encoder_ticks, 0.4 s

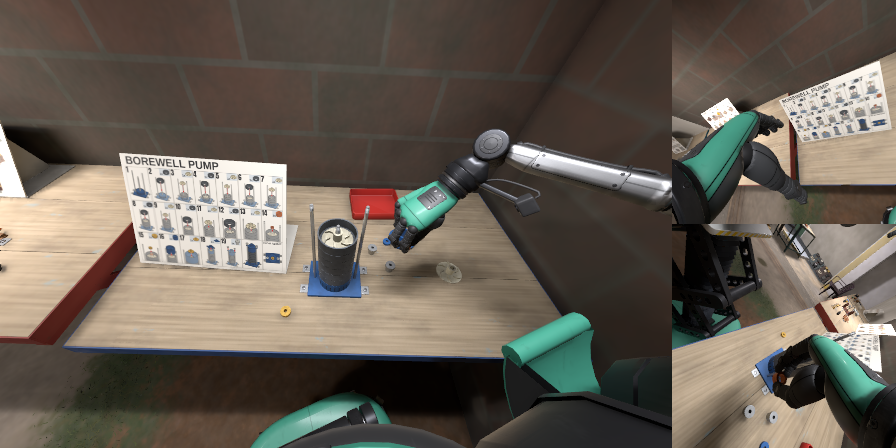R joints 107 93 -107 119 122 -69 -80, 355 -289 940, 9 2 -100, -11 99 1, 13, tips 15 31 124, 24 58 125, 6 60 125, -10 43 56, -22 41 51. L joints 92 62 -40 120 79 -109 47, 426 247 1210, 0 0 -100, -100 0 0, 96, tips 15 12 123, 21 -106 124, 4 -106 125, -13 -107 122, -28 -104 102. Torso joints 254. Base. Head -20 40. Camera 129 -29 1308, 64 -26 -72, -34 -94 4
3263,3104,834,3403,3440,1258,1136,13,15,31,124,24,58,125,6,60,125,-10,43,56,-22,41,51,3093,2757,1599,3410,2952,807,2586,96,15,12,123,21,-106,124,4,-106,125,-13,-107,122,-28,-104,102,254,0,0,2048,1820,2504

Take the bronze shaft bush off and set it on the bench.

3115,3031,752,3310,3439,1411,955,0,16,47,119,22,52,123,5,51,121,-11,42,56,-21,41,51,3093,2757,1598,3409,2952,807,2585,96,15,12,123,21,-106,124,4,-106,125,-13,-107,122,-28,-104,102,254,0,0,2048,1820,2504
